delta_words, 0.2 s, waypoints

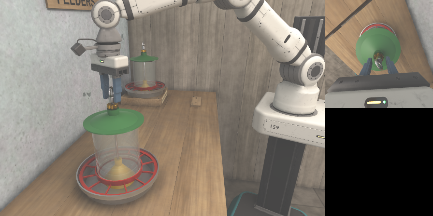R -152 216 638, -2 100 1, -77 -2 63, 40. Base. Camera 1296, 0 37 93, 100 1 0

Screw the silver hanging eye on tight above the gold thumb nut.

R up 5 B500500500
